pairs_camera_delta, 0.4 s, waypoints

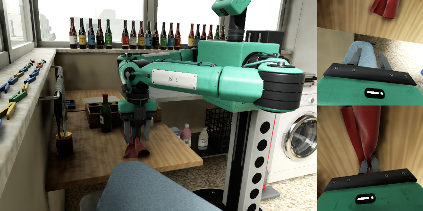R -96 144 1038, -3 96 29, 95 -6 32, 8. L -68 102 776, -4 96 28, 94 -6 32, 51. Camera 450, 3 -96 -28

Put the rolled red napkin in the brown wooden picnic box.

R: position x=+2 y=-18 z=-7 grip=-2 | L: position x=+0 y=+0 z=+0
